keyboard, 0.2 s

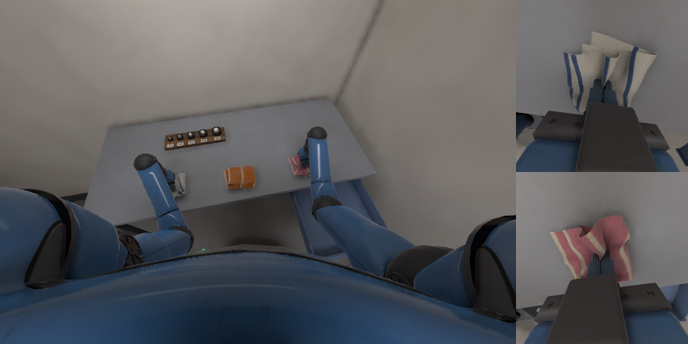R 246 770 490, 0 100 0, 99 0 16, 6. L -423 769 352, -1 100 1, 98 1 22, 8. Base. Camera 1586, 0 87 50, 100 0 0

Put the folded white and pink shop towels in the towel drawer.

R> r2 s1 x2 L> r1 x1
